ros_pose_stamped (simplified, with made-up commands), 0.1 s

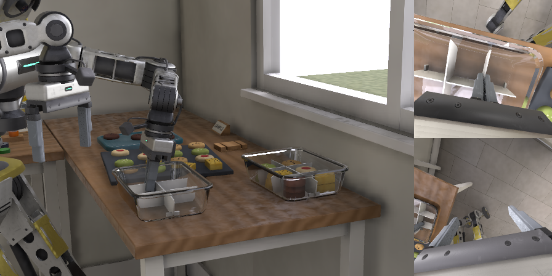R 360 -355 1000, 1 0 -100, -28 -96 0, 110. L 390 7 819, -17 -13 -98, -56 83 -1, 2. Base. Camera 884 -1376 1268, -24 94 -22, 97 24 -3
right_pose: {position: {x: 0.3601, y: -0.3552, z: 0.9999}, orientation: {x: 0.990, y: -0.143, z: 0.003, w: 0.000}}
right_gripper: {position: 0.1100}
left_pose: {position: {x: 0.3903, y: 0.0067, z: 0.8188}, orientation: {x: 0.292, y: -0.950, z: 0.035, w: 0.102}}
left_gripper: {position: 0.0024}
base: {forward: 0.0000, left: 0.0000, turn_left: 0.000}

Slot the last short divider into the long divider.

right_pose: {position: {x: 0.3603, y: -0.3552, z: 0.9997}, orientation: {x: 0.990, y: -0.143, z: 0.003, w: 0.000}}
left_pose: {position: {x: 0.3901, y: 0.0073, z: 0.8176}, orientation: {x: 0.292, y: -0.950, z: 0.034, w: 0.103}}
left_gripper: {position: 0.0044}
base: {forward: 0.0001, left: 0.0000, turn_left: 0.000}
